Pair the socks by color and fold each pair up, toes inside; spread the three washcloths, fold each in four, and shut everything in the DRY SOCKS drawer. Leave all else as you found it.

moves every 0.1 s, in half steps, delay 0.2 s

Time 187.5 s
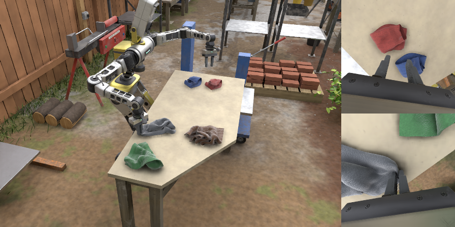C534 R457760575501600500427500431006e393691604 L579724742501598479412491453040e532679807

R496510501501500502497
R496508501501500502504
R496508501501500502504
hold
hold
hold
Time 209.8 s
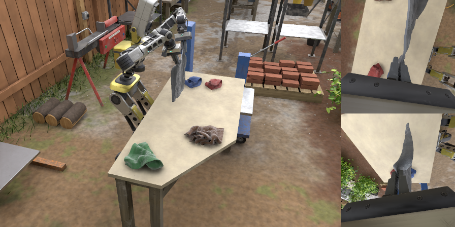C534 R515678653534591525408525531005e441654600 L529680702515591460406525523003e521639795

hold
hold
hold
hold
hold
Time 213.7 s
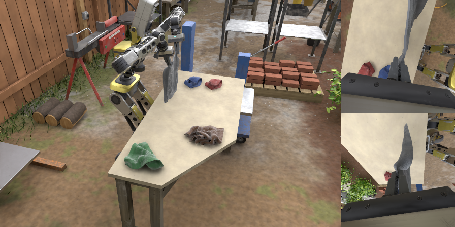C534 R501684657529592527407521531005e434658597 L515685706510592462405520524003e519638798

R477534508 L478536507
R498540501 L497540499
R516544495 L514544496501500502500
R523542492e503506498 L524542494
R529538490 L532538491
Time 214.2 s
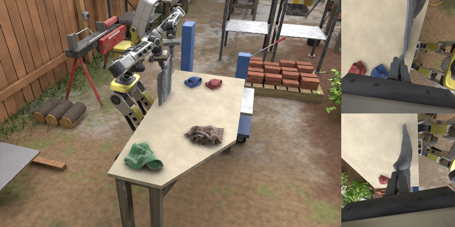C534 R493692660526592528407517531005e430663596 L507693708507592462405518525003e519638799

R537532490 L537532490
R540530488 L538530489
R542528487 L540528488
R540528488 L540528488e513516491
R538530489501500502500 L540530488e512516490
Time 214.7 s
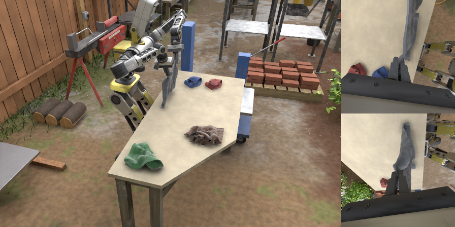C534 R501702657526593528406517531005e434665595 L516703706506593463405517525003e524643797

R536532489 L536532489499500503500e513518491
R536532489 L534534490
R534534490499500503500 L534532490
R534534490 L535534491501500502500
R534534490501500502500e525498505 L535534491
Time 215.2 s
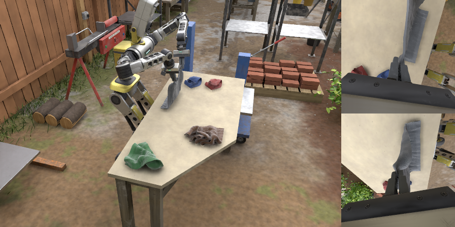C534 R512711654525593528406516531005e440666596 L526712702505593463404515525003e528648794

R534534490501500502500 L534534490501502502500
R534534490501500502500 L534534490
R534536490 L534536490501500502500
R532536491499500503500 L534536490499500503500
R532534491501500504500 L532534491499500503500e512520485
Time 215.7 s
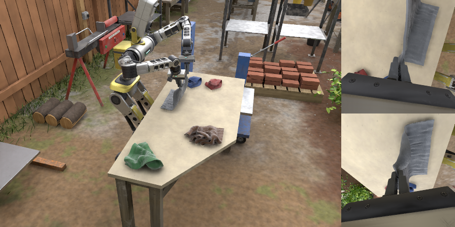C534 R521720651523593529406514530005e447666597 L535721700504593463405514526003e532654790

R532534491 L532534491501500502500e511518483
R533536488501500502500 L532534491501500502500e511522481
R533536488501498502500 L532538491502500503500e512528482
R532536491 L534536490501500504500e511526481
R533534493501500502500 L534534490
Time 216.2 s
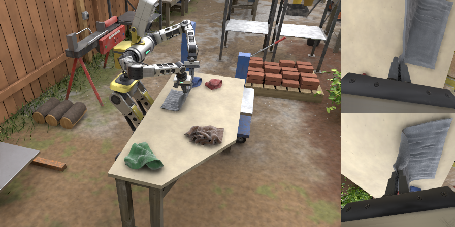C534 R530730649520593529405511530005e456669599 L544731697501593464404511526003e535660786

R532534491501500504500 L532534491499502503500
R534534490501500504500 L532536491
R534534490 L534534490502500503500
R534534490501500502500 L534534490502500503500
R534534490502500503500 L534534490
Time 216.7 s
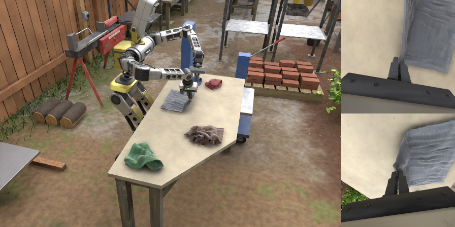C534 R539739646517594530405508530005e464672602 L553740695498593465404508527003e538668781

R534534490501500504500 L534534490499500503500
R534534490501498504500 L534532490501500504500
R534534490 L534534490501502504500
R532534491501500504500 L534534490502502503500
R532534491501500504500 L532534491502500503500e502530463
